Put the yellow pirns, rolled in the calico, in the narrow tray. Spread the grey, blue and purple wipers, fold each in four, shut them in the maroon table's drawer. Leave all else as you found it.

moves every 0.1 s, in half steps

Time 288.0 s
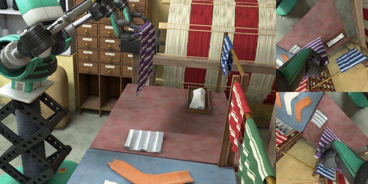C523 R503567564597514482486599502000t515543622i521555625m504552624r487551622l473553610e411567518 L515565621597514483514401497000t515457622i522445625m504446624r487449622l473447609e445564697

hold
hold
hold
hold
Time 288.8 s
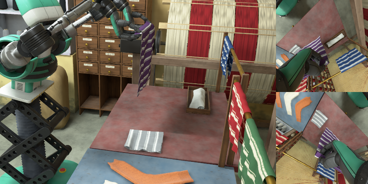C523 R503567564597514482486599502000t515543622i521555625m504552624r487551622l473553610e411567518 L515565621597514483514401497000t515457622i522445625m504446624r487449622l473447609e445564697

hold
hold
hold
hold
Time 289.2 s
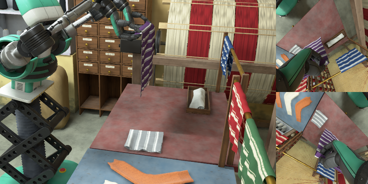C523 R503567564597514482486599502000t515543622i521555625m504552624r487551622l473553610e411567518 L515565621597514483514401497000t515457622i522445625m504446624r487449622l473447609e445564697

hold
hold
hold
R504502500 L504502500
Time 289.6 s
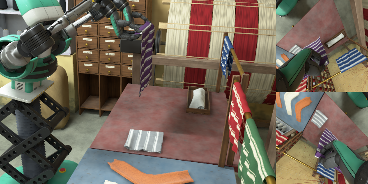C523 R503567564597514482486599502000t515543622i521555625m504552624r487551622l473553610e411567518 L515565621597514483514401497000t515457622i522445625m504446624r487449622l473447609e445564697

R511508499 L511508499
R523516497 L521516498
R534524496499500498500 L534524496499500498500
R546532493 L547532495
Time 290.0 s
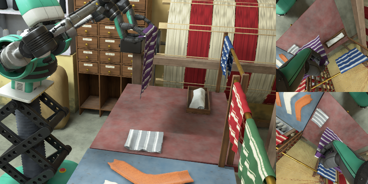C523 R509571563598513482487599502000t515543622i521555625m504552624r487551622l473553610e412568519 L521569620598513483513401498000t515457622i522445625m504446624r487449622l473447609e446566696

R557538492500500496500 L556538495500500496500
R562542492 L560544493
R563544491 L561544495
R563542491498500496500 L561544495498502496500
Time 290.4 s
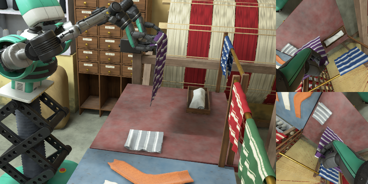C523 R521580561598512482488599502000t515543622i521555625m504552624r487551622l473553610e417573521 L533578619598512483512401498000t515457622i522445625m504446624r487449622l473447609e449570693

R563544491 L561544495e515520481
R563544491500500496500 L562544494500500496500e511516478
R563542491500500496500 L562542494500500496500e514520472
R563544491e525516530 L562546494e515524469
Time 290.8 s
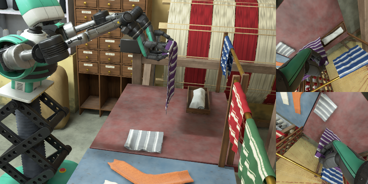C523 R534589560598509482491600502000t515543622i521555625m504553624r487551622l473553610e423577526 L546587618598509482509400498000t515457622i522445625m504446624r487449622l473447609e452574688

R563544491499500498500 L561544495498502496500
R558542494500500496500 L558544494
R549546494 L552548495
R532548496500500500500 L537548496
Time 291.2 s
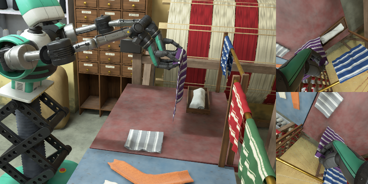C523 R546598558598508482493600501000t515543622i521555625m504553624r487551622l473553610e428581532 L558596616598508482508400499000t515457622i522445625m504446624r487449622l473447609e455580681

R514548497 L518548500
R496546500501500502500 L501546502501500502500
R483544502501500502500 L488544504502500504500
R469546505 L473544505
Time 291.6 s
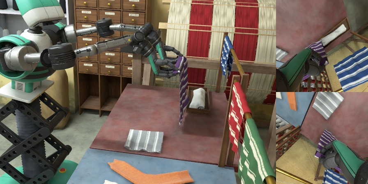C523 R545608559598509482491600502000t515543622i521555625m504553624r487551622l473553610e429585532 L558606617598510482509400498000t515457622i522445625m504446624r487449622l473447609e456584681

R458546506499500503500 L461546507
R448544509 L451546510
R443544512e478508462 L445544511499500503500
R440546511e476506463 L442542511e490504544
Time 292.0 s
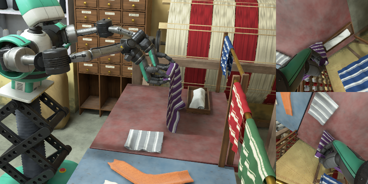C523 R534617561598510482490600501000t515543622i521555625m504553624r487551622l473553610e425588524 L548615618598510481510401498000t515457622i522445625m504446624r487449622l473447609e455587690

R441546509 L442544511e489504542
R441550509 L440546511
R444548510 L442546511
R464530508 L464528505
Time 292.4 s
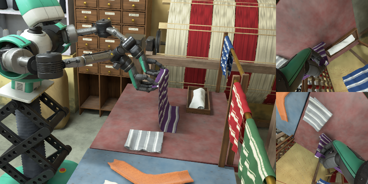C523 R523627563598510482490600501000t515543622i521555625m504553624r487551622l473553610e420591517 L536624620598510481510401498000t515457622i522445625m504446624r487449622l473447609e453588698

L486512503
hold
hold
hold
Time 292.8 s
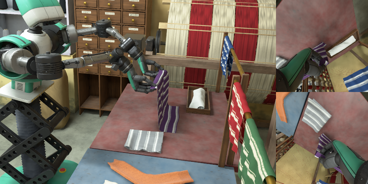C523 R522627563598510481490599502000t515543622i521555625m504553624r487551622l473553610e420591517 L536625621598511481511401498000t515457622i522445625m504446624r487449622l473447609e453589699

L500498500
R498500501 L498500501
R480518504 L481516503
R456540507 L456536507
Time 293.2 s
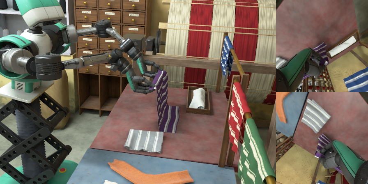C523 R520630563598510482490599501000t515543622i521555625m504553624r487551622l473553610e419592516 L533627621598511481511401498000t515457622i522445625m504446624r487449622l473447609e453589700

R441552509 L440552511
R440554511 L439552512
R440556511 L439554512
R440556511e484516483 L438554511
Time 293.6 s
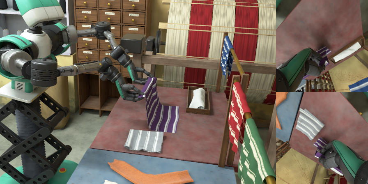C523 R507641566598510482490599502000t515543622i521555625m504553624r487551622l473553610e416596512 L521638623598511481510401498000t515457622i522445625m504446624r487449622l473447609e451593705

R439556510 L439554510
R438556511 L439554510
R438558511 L439554512e493518513
R440556511 L439554512e494520510
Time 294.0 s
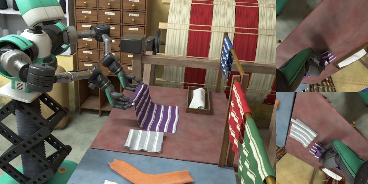C523 R495653568598510482490599502000t515543622i521555625m504553624r487551622l473553610e413600510 L509649626598511481510401498000t515457622i522445625m504446624r487449622l473447609e449598709

R442556511 L440554511e495522507
R442554511 L440554511e496526505
R447548510 L444548510
R451546510 L448546509
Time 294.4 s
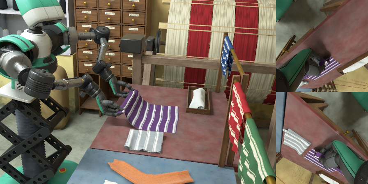C523 R484663570598510482490599502000t515543622i521555625m504553624r487551622l473553610e412606509 L497660628598511481511401498000t515457622i522445625m504446624r487449622l473447609e448602711

R459538508 L456540507
R463534506 L464534508
R467528506 L469530505
R469526505 L471528504
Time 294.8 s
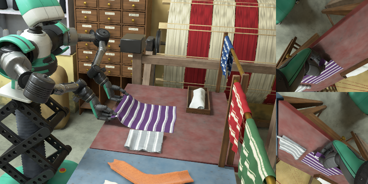C523 R476670571598510482490599502000t515543622i521555625m504553624r487551622l473553610e411610509 L490667629598511481511401498000t515457622i522445625m504446624r487449622l473447609e447607711

R472522506 L473524505
R473518505 L473520505
R472516506 L475514504
R471518504 L475516504r500501500
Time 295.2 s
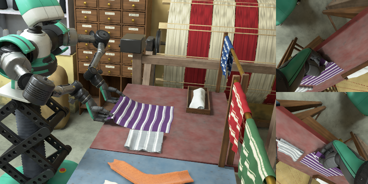C523 R472671573598509482491600502000t515541623i521554624m504549624r487551622l473553610e410612509 L485670630598510481510401499000t515458623i522445625m504448624r487449622l473447609e447609711

R474518502t501507498r500499500l500499500 L478516505i499505499
R476520502e502506504 L479516507t501493498l500501500
R488514499m500502500 L482516505503500501500i499505499m500498500
R496508500 L487516505t501491497i499506498r500501500
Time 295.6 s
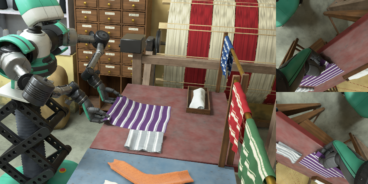C523 R467673573598510482490599502000t515542623i521555624m504549624r487550622l473552610e410613509 L481671631598511481511401499000t515459623i521446625m504450624r487450622l473448609e446610712

Lm500499500l500501500
R502506499
hold
hold
R502498499 L501500502t501492498i500505498
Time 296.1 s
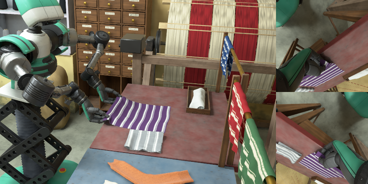C523 R467674573598510482490599502000t515542623i521555624m504549624r487550622l473552610e410613509 L481671631598511481511401498000t515459623i521446625m504450624r487450622l472449609e446611712

R499490498t501502500i500499500m500504501r500503500l499503500 L501492502t500496499i500502499m500496500r500497500l500497500
R497488499498500496500t500493501i500505501m500510501r500507500l499510500 L496488502500500496500t500506501i500495500m500490501r500489500l500493500
R491490500497500490500t500493502i500504501m500507501l500508500 L492490502499500489500t500506501i500497500m500495500r500493500l499493500
R481496503497500486500t500486501i500509500m500511500r500511500l500511500 L481496503499500485500t500512501i500492500m500491500r500493499l499490500
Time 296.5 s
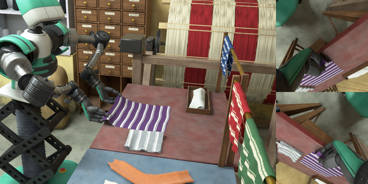C523 R466672573598508482492600501005t515538624i521558625m504558625r487555622l472559610e410613509 L480670631598508482508400499005t515462624i521443625m504442625r487443622l472443609e446611712

R473502505497500481500t500495501i500503500m500503500r500506500l501504500 L473500505497500481500t500505500i500497500m500498500r500497500l500494500
R467508506496500480500t500493500i500506500m500507500r500509500l501507500 L466506504496500480500t500508500i500493500m500493500r500492500l500491500e503522489
R464510508495500478500t500498500i500502500m500502500r500504500l500503500 L463510506497500477500t500502500i500498500m500498500r500495500l501496500e503528485
R461510507496500475500t500493500i500507500m500507500r500508500l500507500 L463512506496500475500t500507500i500492500m500493500r500491500l501492500
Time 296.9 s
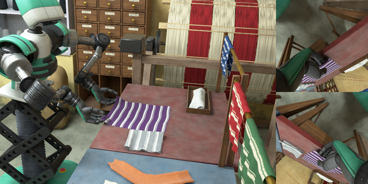C523 R460672574598494482506600499020t515529624i521564625m504565625r487565622l473567610e410618511 L474670632598494482494400501019t515470624i521437625m504436625r487436622l472434609e447615710

R464510508496500475500 L463510506494500476500t500506500m500494500e494542489
R475508504e497532511 L475506504496500484500e493532495
Ll500498500
L500500500
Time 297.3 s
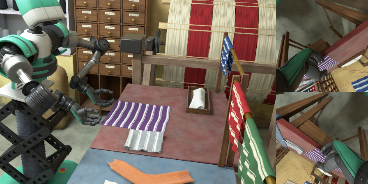C523 R455673575597483482517599497030t515524624i521569625m504569625r487570622l473571610e410624513 L469671633597482482483402504030t515476624i521431625m504430625r487430622l473428609e446621709

R500500500500500500500
hold
hold
R500500500502500499500 L498500501498500501500
R498500501506502499500 L497500499494498501500
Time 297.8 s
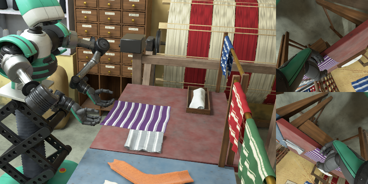C523 R455673575597483482517598497030t515524624i521569625m504569625r487570622l473571610e410624513 L469671633597482482483402504031t515476624i521431625m504430625r487430622l473428609e446621709

R498500501514504497500 L497500499486494503500
R496500502520508496500 L497500499480492504500
R496500502528510494500 L496500500473492505500
R495500503533510494500 L493498499467490506500
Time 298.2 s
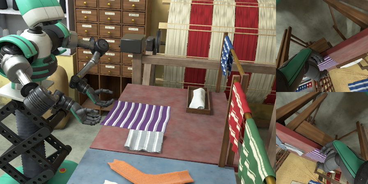C523 R455673575595483475520598510030t515524624i521569625m504569625r487570622l473571610e409626512 L468671633598483489485402516031t515476624i521431625m504430625r487430622l473428609e444622710

R495498503537512494500 L493498499463488506500
R497498504539512493500 L493500499461486507500
R497500504539512493500 L495500498461488507500
R497500504539512493500e487506493 L495498498461488507500e490504510
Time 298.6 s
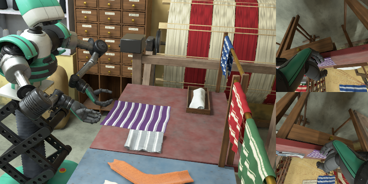C523 R454673576592487462526591533030t515524624i521569625m504569625r487570622l473571610e405628510 L467671633599487502488409541031t515476624i521431625m504430625r487430622l473428609e441625713

R496500502537512494500 L495500498463488506500
R496498502537512494500 L496500500463486506500
R496500502539512493500 L497500499461486507500
R498498501538512491500 L497498499461488507500
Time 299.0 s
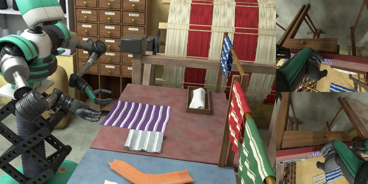C523 R453673576587495452534577554030t515524624i521569625m504569625r487570622l473571610e402629509 L466671634599495514487423562031t515476624i521431625m504430625r487430622l473428609e439626715

R499498503538512491500 L496498497463488506500
R499498503537512494500 L496498500463488506500
R498500501537512494500e487502493 L497498499461488507500
R500498500539512493500 L497500499461488507500
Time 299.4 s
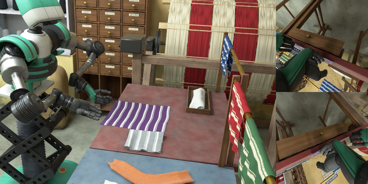C523 R453674576583505444543559568030t515524624i521569625m504569625r487570622l473571610e398631508 L466672634597505522485442580031t515476624i521431625m504430625r487430622l473428609e436628718

R501498502539512493500 L500500500463486506500
R500500500539512493500 L499500498463486506500e495502507
R500498500537512494500 L500498500463486506500
R500498500537514494500 L500498500463488506500
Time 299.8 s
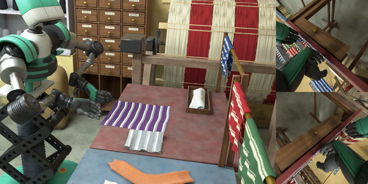C523 R453674576578517440552536577030t515524624i521569625m504569625r487570622l473571610e395632506 L466672634594517529479464591031t515476624i521431625m504430625r487430622l473428609e434628720

R501498502538514491500 L500500500461488507500
R500500500538512491500 L500500500461488507500
R502498499539512493500e488500495 L500500500463486506500
R502498499537512494500 L501498502463486506500
